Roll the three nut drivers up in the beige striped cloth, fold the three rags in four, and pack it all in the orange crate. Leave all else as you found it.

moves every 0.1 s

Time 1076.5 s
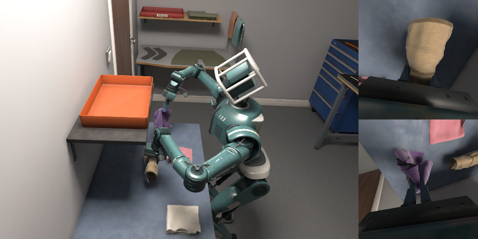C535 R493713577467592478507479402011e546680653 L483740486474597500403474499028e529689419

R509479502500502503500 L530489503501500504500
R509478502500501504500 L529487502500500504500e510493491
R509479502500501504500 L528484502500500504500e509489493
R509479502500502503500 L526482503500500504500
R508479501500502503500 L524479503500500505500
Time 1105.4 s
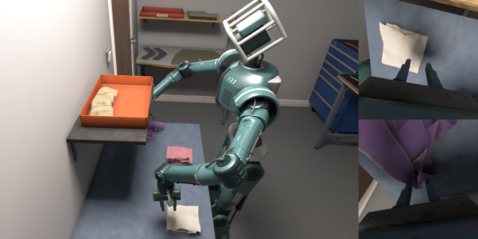C535 R447752581466594500504501400035e522660609 L506741424512599500401512499039e550645387

R502490501e500490506
R505482501
R508479501
R509479500
R509479500498504498500
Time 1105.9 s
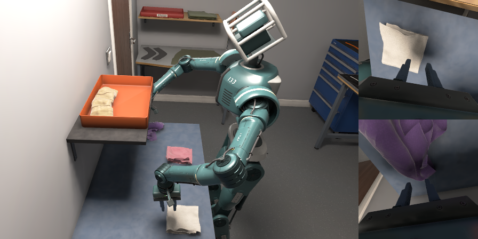C535 R451742581466594500503501400035e524653615 L506741424512599500401512499039e550645387

R511480500495508497503
R514481500494511496500
R516483500494513495500
R517484499494513494500
R518486499493513494500
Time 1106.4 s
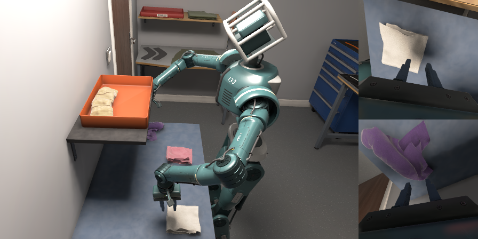C535 R459732581474596496480490402038e528648622 L506741424512599500401512499039e550645387

R520488499493513495500
R521489499493513495500
R522491498493513494500
R522492498493513494500
R523494498494513494500
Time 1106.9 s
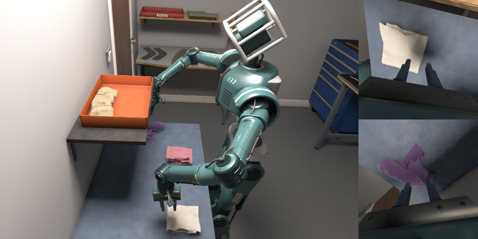C535 R471727580482598489455481413038e535645629 L506741424512599500401512499039e550645387

R523495498494513495503
R523496497493513495500
R522497497493513495500
R513498498496508497500
hold
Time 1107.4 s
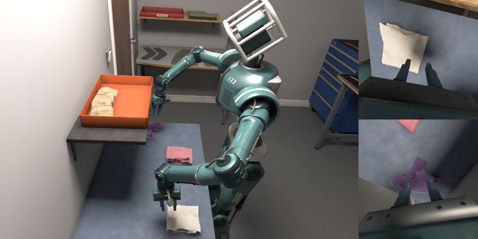C535 R481725579486597482437477426041e542644634 L506741424512599500401512499039e550645387

hold
hold
hold
hold
R511505491501506497500
R522509482502512495500
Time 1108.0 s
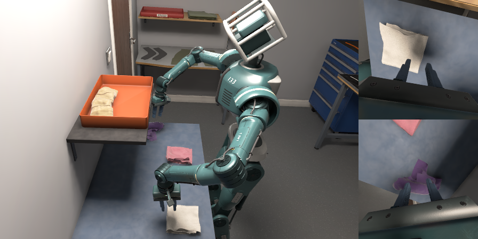C535 R484726576488598484432480430041e541645634 L506741424512599500401512499039e550645387

R524511478503513495500
R521510476503513495500e487504490
R519511474502514494500
R517510473502514495500
R516511473503514495500
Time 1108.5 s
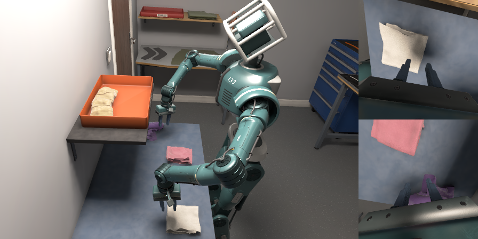C535 R495732562494599492414491449041e534648628 L506741424512599500401512499039e550645387

R515511472503514494500
R512510471502514494500
R511510470502514495500
R509511469502514495500
R508511469502513495500
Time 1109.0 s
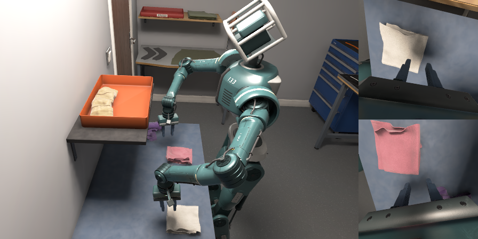C535 R501737547502600497404501471041e525656615 L506741424512599500401512499039e550645387

R506511469503513495500
R505511469503514495500
R503512470502514495500
R501513472502513495500
R500508483501508497500
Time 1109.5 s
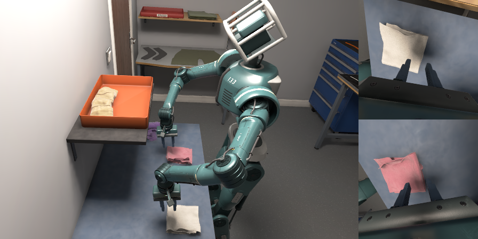C535 R503745529512599500401512499041e518664598 L506741424512599500401512499039e550645387

hold
R500500500
hold
R500502500 L500502500
R501507501 L501508499
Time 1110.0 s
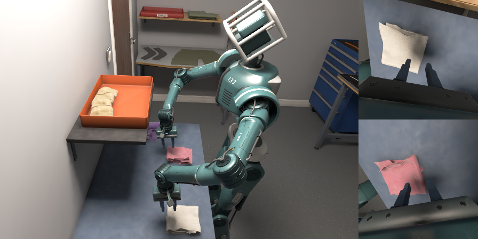C535 R503745529512599500401512499041e518665596 L506742424512599500401512499039e550645387

R501513502 L502515499500500499500
R501516503500500499500 L502518499
R502516502 L502519499
R502515502 L501519499
R502515502 L502519499500500499500
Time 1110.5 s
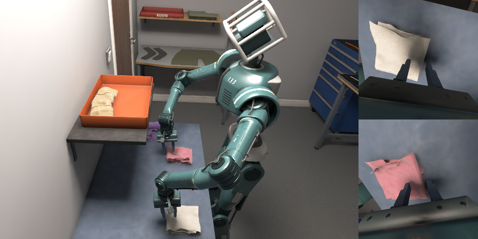C535 R504754530513599500401513499041e520669595 L507752423513599500401513499039e548650389

R502516502500500499500 L502518500
R502515502 L502517499
R501509501 L501511499
hold
hold
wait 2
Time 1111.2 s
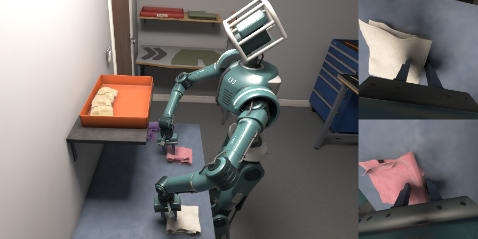C535 R505759531514599500401514499041e521672594 L507758423514599500401514499039e546653391

hold
hold
R499500500
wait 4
R500501500 L500501500
R501502500 L500502500
R501502500 L501502500
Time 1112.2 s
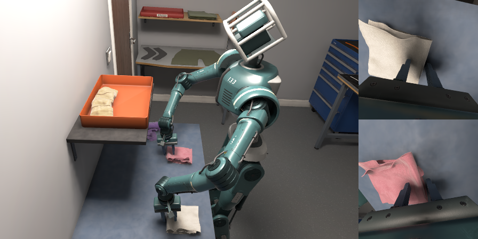C535 R505759531514599500401514499041e521672594 L507758423514599500401514499039e546653391

R500502500 L501503500
R500503500
L501502500
hold
R500502500
hold
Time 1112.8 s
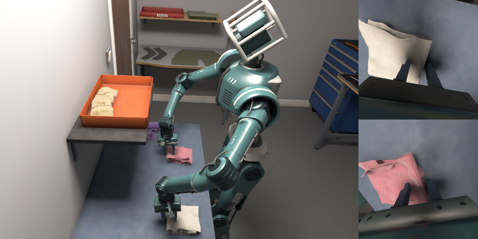C535 R505759531514599500401514499041e521672594 L507758423513599501401513499039e546653391

R501501500500500499495 L501502500500501498497
R502501500500500498500 L502502500
R502501500500500498493 L504502501500500497495
R503502500500500497500 L505502501500500497500
R504501500500500497496 L505501500500500497493
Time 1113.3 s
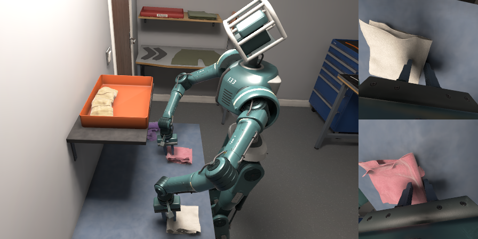C535 R505760531516599500401516499029e521672594 L508758423516599501401516499031e545654392

R505502500500500497500 L505502500500500496500
R504501500500500497495 L504501500500500497496
R505501500 L505501500
R504501500500500499495 L504501500500500499495
R504501500 L504501500
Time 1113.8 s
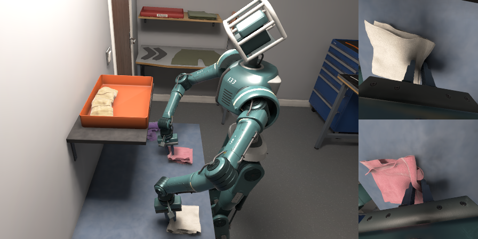C535 R507760531519598500402519499017e521672593 L510758423519598501402519499017e545654392

R503501500500500499494 L503501500500501499495
R503501500 L503501500
R503501500500500500493 L503501500500500500493
R504501500500500500493 L504500500500500500493
R503501501500500500495 L503501500
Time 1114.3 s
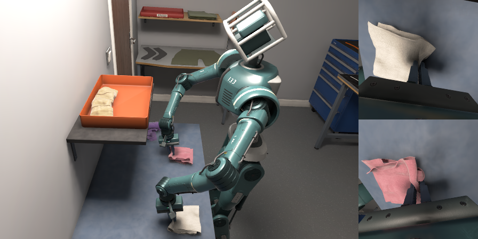C535 R509760531520598500402520499011e521673594 L511758423520598501402520499004e546654391

R502501501500500500495
R501501500500500500495
R500502500
L500502500
hold
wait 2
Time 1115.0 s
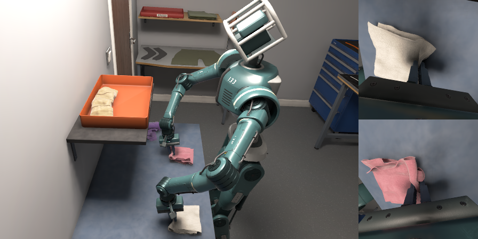C535 R509760531520598500402520499010e521673594 L512759423520598501402520499004e546654391

R500498500500500502500 L500497500500500502500
R499494500500499504500 L500494500499499504500
R499491501500499505500 L499492500499499504500
R499490500499500504500 L499491501500500504500
R499491500499500504500 L498490500500500504500
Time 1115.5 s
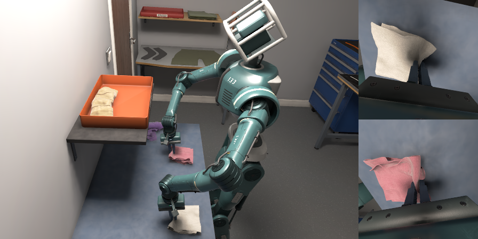C535 R509756531514599500401514499009e521671596 L512755423514599500401514499004e549652389

R499491500500500504500 L498490500500500504500
R499491500500500504500 L499491500500500504500
R499492500500500504500 L499492500500500504500
R499495500 L499495500
R500498500500500501500 L500498500500500501500
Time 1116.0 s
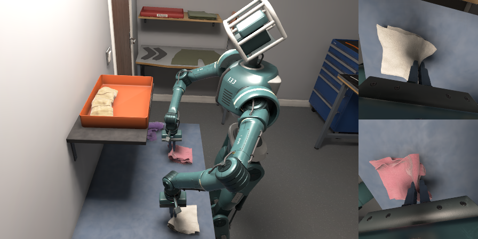C535 R509752531507600500400507499009e521669599 L511751423507600500400507498004e553649386

hold
R500501500
R500500500 L500500500
R500494500500500502500 L499494500500500501500
R499487500500500503500 L499488500500500503500
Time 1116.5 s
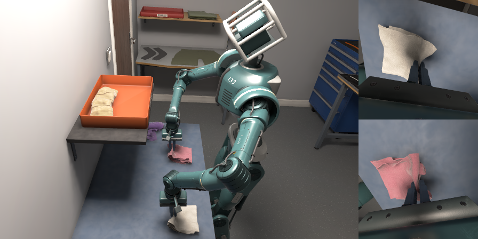C535 R508751531505600500400505499009e521668599 L511750423506600500400506499004e553648386

R500485500500500504500 L499485500500500504500
R500485500500500504500 L499484500500500504500
R499485500500500504500 L499484500500500504500
R499485500500500504500 L499485500500500504500
R500485500500500504500 L499485500500500504500
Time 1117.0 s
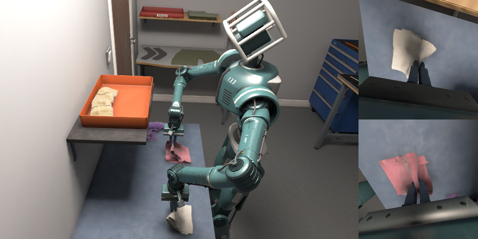C535 R508742531497600500400497499008e520664602 L510740423498600500400498499004e559644383

R500486500500500503500 L499486500500500504500
R500491500 L499492501
hold
L500500500
hold
hold
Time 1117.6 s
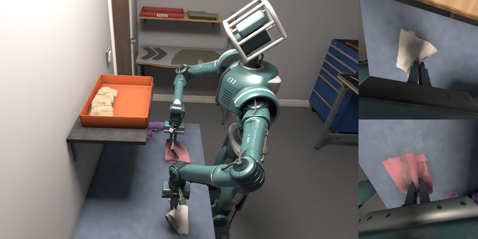C535 R508738531495600500400495499008e520663603 L510737423495600500400495499004e562643382

hold
R500501500
hold
hold
hold
R500505500500500499500 L500481500
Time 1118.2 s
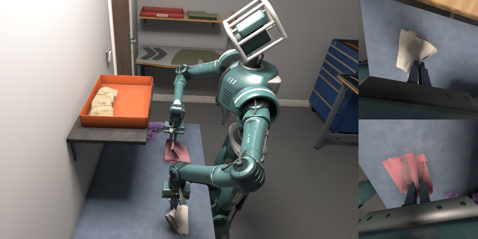C535 R508739531495600500400495499008e520663603 L510736423495600500400495499004e562643382

R500511500500500498500 L500462499
R500512500500500497500 L500456499
R500512500500500496500 L500457500
R500512499500500496500 L500457500
R500512499500499497500 L500456501500499500500
